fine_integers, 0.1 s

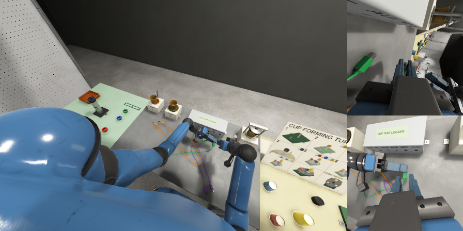R 512 -104 148, 50 32 -80, 29 -94 -19, 23. L 555 -70 71, -1 -91 -41, -5 -41 91, 12. Base. Camera 100 32 815, 57 26 -78, 41 -91 0
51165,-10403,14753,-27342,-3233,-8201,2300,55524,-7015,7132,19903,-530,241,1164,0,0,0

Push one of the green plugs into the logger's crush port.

49893,-10050,12869,-26897,-247,-7583,2300,55523,-7026,7135,19906,-529,242,0,-1,-1,2
